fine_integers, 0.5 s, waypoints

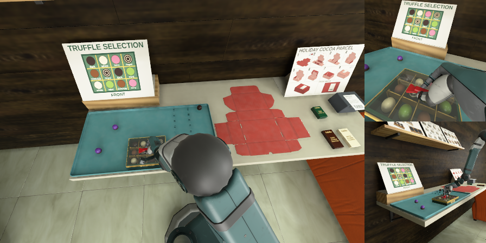R 1 576 56, -44 31 -84, 53 85 4, 2, tips 17 35 124, 17 58 125, 7 45 63. Base. Head 55 58. Camera -20 230 797, 30 43 -85, 82 -57 0
82,57572,5585,-7016,-24953,-2575,190,1674,3451,12377,1665,5796,12525,680,4486,6271,0,0,0,9589,10137

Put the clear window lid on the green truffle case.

77,57512,5607,-6981,-24947,-2552,1144,1595,2685,12382,1558,6591,12510,679,4437,6516,0,0,0,9568,10135
